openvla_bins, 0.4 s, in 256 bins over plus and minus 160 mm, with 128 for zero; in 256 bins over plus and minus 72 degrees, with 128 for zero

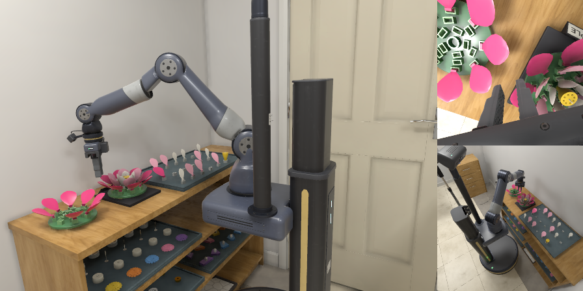R -443 102 1131, 7 97 22, -16 -21 96, 20. Base. Camera 468, -4 -97 -22

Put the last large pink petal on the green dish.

183 110 192 129 153 133 47 128 128 128
